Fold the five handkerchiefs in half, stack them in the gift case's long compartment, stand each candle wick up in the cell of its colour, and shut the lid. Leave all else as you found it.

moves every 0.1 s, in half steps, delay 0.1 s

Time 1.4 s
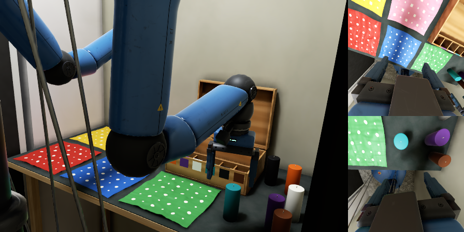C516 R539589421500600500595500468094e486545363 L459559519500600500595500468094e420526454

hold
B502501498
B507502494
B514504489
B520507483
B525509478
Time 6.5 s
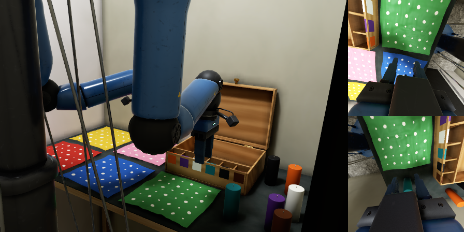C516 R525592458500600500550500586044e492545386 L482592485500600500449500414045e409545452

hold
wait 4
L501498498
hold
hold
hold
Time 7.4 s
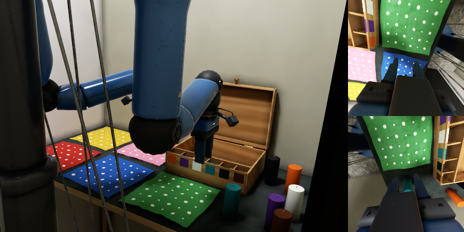C516 R525592458500600500551500586041e492545386 L482592484500600500449500414042e410545452

R500502500 L500504500
R500514500e500516500 L500516500e500516500
R500532500e500534500 L498532499e500534500
R500546500e500542500 L498544499e500542500
R500552500e498540499 L500552500e500540500
R500546500e498540499 L500546500e500540500
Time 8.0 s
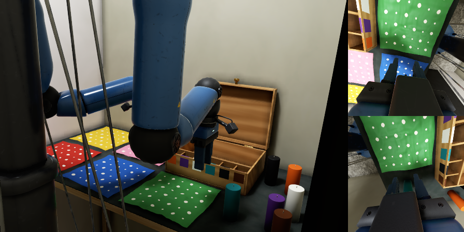C516 R525599458500600500551500586041e492551386 L482599484500600500449500414042e409551452

R498538499e500540500 L500538500e500540500
R500536500e500540500 L500536500e500540500
R500540500e500540500 L500540500e500540500
R500534500e502540501 L500534500e502540501
R500518500e500534503 L500520500e502534501
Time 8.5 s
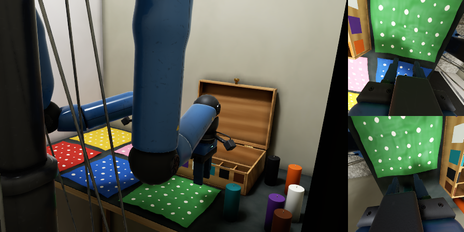C516 R525611458500600500551500586041e492562386 L482611484500600500449500414042e409563452

hold
hold
hold
hold
hold
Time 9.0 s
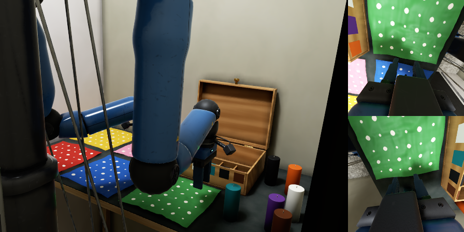C516 R525613458500600500551500586041e492567386 L482613484500600500449500414042e410567452

R501512498 L501510498
R500524497 L501522498
R500536497 L502536497
R501544496 L502544497500498500500
R501548496 L502548497
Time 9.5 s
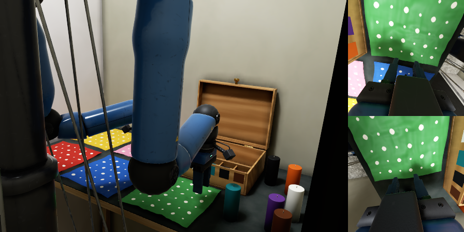C516 R525618458500600500551500586041e491567386 L482618484500600500449500414042e409567452

R501548496 L502546497
R501540498 L502538497
R501526498 L502526497
R500512500 L501514498
hold
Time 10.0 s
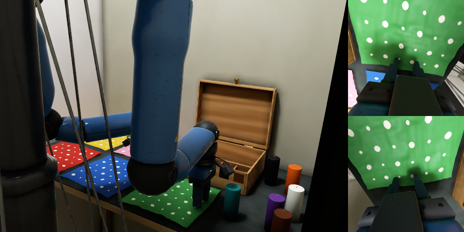C516 R526629457500600500551500586041e491566385 L483629483500600500450500414042e409567452

R500500500
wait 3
R498500499
R498502499 L500502500
R500502500
R500502500 L500502500
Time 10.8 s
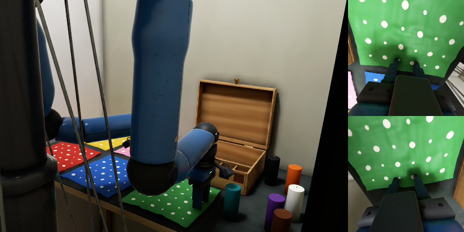C516 R526630457500600500551500586041e491566385 L483630483500600500450500414042e409567452

R500502500 L500502500
R500502500499500502500 L500502500
R500502500 L500502500
R500502500 L500502500
R500502500500500500495 L498502499500500500495
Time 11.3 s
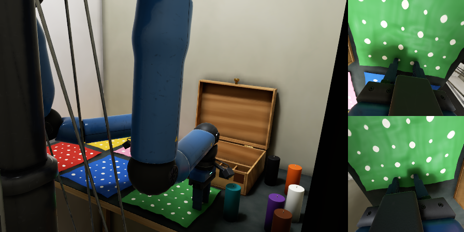C516 R526631457500600499551501586041e491566385 L483631483500600500450500414042e409567452

R500502500 L498502499
R500504500 L500502500
R500504500 L500502500
R500504500 L500502500
L500504500
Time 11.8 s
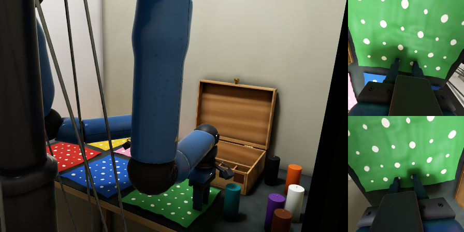C516 R526631457500600499551501586036e491566385 L483631483500600500450500414037e409567452

R500506500500500500494 L500504500500500500494
hold
R498504499
hold
R500504500502500501494 L500504500500500500494
hold
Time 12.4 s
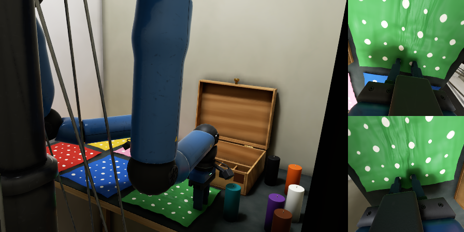C516 R526632457500600500551500586026e491566385 L483631483500600500450500414026e409567452

hold
hold
R500506500499500502495 L500504500500500500495
hold
R501504498500500500500
hold
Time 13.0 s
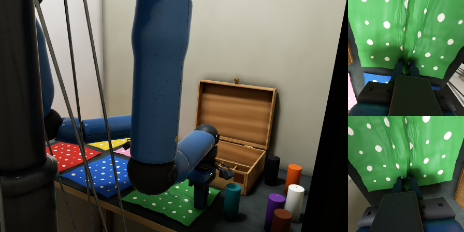C516 R526632457500600500551500586021e491566386 L483631483500600500450500414021e409567452

R498506499500500500494 L500506500499500502494
hold
L500504500
R500504500
R500504500499500502495 L500504500500500500495
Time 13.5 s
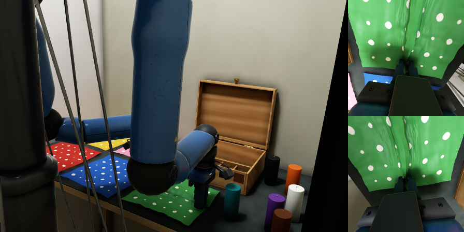C516 R526632457500600500551500586015e491566385 L483631483500600500450500414015e410567452

R500506500
hold
hold
R500504500500500500497 L498506499498500499496
R500504500500500500497
L497504500500500500503
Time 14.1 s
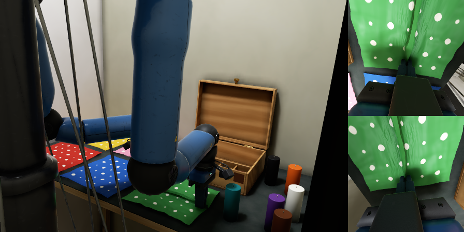C516 R526632457500600500551500586005e491566385 L483631483500600500450500414004e410567452

R500506497
R500506497502500501495 L498506499499500502495
hold
R500504500
hold
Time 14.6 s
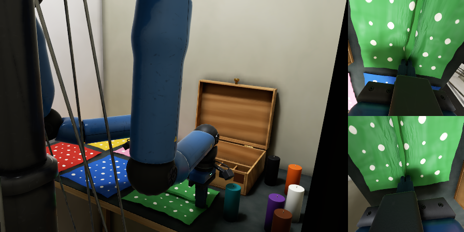C516 R526631457500600501551500586002e491566385 L483631483500600500450500414005e410567452

R500506500 L498504499
hold
L498506499
R500504500
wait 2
R500492500 L498494499
R500476500 L498478499
R500458500 L500460500
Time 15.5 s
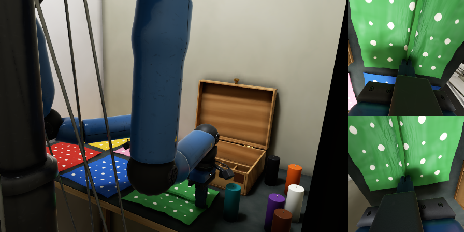C516 R526631457500600500551500586002e491566385 L483631483500600500450500414002e410567452

R500448500 L498448499
R502442501498500499500 L498442499
R503442502 L498442499
R505444504501500498500 L502442501504502498500
R507444508505500497500 L505442507505502497500
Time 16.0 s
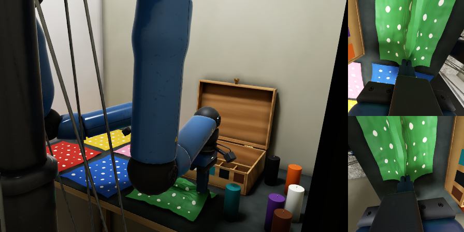C516 R526617457500600500551500586002e491567386 L483617483500600500450500414002e409567452

R508442509508500496500 L507444508508500496500
R510442510508500496500 L510444510508500496500
R511444512509500495500 L513444513509500495500
R514448514509500495500 L513446516509500495500
R518450516509500495500 L516450518509500495500
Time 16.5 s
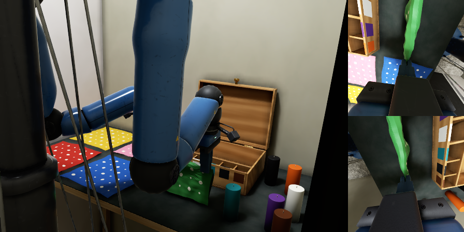C516 R528601460504600508551491586002e492567387 L485601485505600507449508414002e412567453

R519452521511500493500 L521452522512500494500
R523452526512500492500 L523454526513500493500
R526454531512500492500 L525454530513500493500
R530456534512500492500 L527454534512500494500
R530458534511500493500 L528458535511500493500
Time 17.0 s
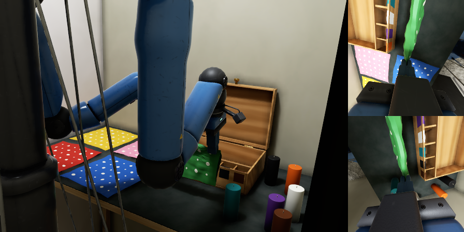C516 R534587466510598518550479584002e495567393 L491588492511598518450521416002e418566455

R525466530509500495500 L525468530509500495500
R518478522508500496500 L520478523508500496500
R510490510 L510488510
R503496502
hold
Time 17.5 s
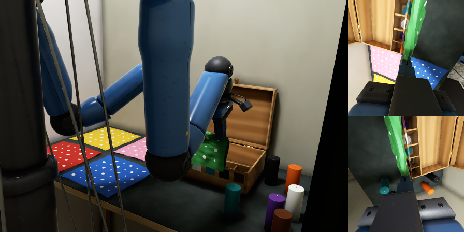C516 R540580473514596525548471583002e499567400 L497580499515596525451529418002e424564458

hold
hold
hold
hold
L500500500
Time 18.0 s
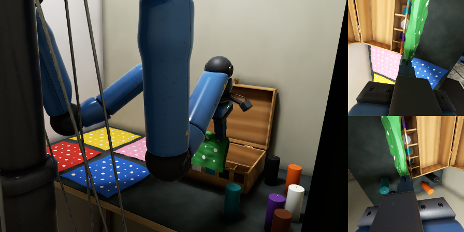C516 R540580473514596525548471583002e499567400 L497580498515596525451529418002e424564458

hold
hold
hold
hold
hold
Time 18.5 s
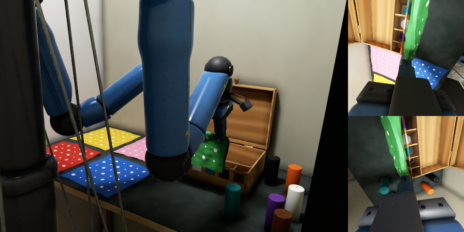C516 R540580473514596525548471583002e499567400 L497580498515596525451529418002e424564458

hold
hold
hold
hold
hold
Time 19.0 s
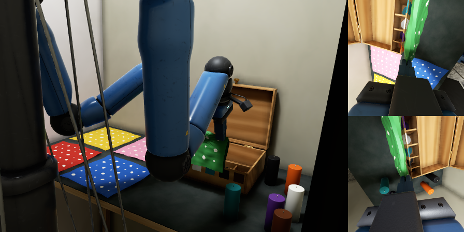C516 R540580473514596525548471583002e499567400 L497580498515596525451529418002e424564458

hold
hold
hold
hold
hold
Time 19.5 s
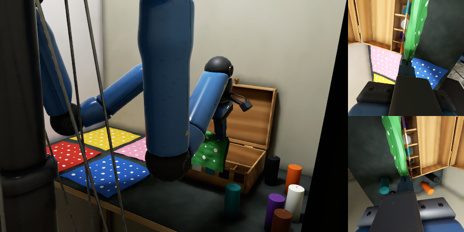C516 R540580473514596525548471583002e499567400 L497580498515596525451529418002e424564458

hold
R511498509 L510498510
R521496519 L521496522
R534496532 L532494533
R543496542501500498500 L543494542501498498500
R544496548 L545496546
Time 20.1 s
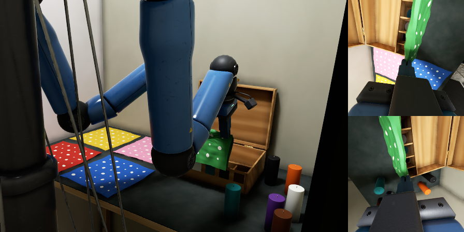C516 R545579478514596525548471583002e502566405 L502579504515596525451529418002e429563461

R542496546 L541498548
R540496547 L538498548
R537498550 L537498550
R536502551501500498500 L536500551503500500500
R537504553502500497500 L536502554504500498500
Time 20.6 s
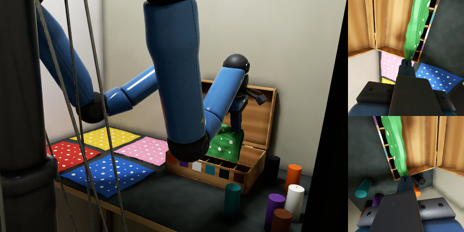C516 R557579492515596525548471582002e510563417 L514579518515596525452529417002e440557468

R537506553 L536506554
R535506553 L535508553
R532508553 L533508552
R530510552504500498500 L532510553501500498500
R532514553 L532514553
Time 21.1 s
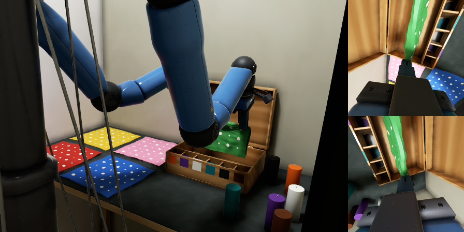C516 R567581507516595526548469582002e517558429 L523581532515595527452531418002e448550476

R532518553 L530520552
R530524552 L530526552504500498500
R529530551 L529530551
R526534544 L526534544
R523538536 L521538537
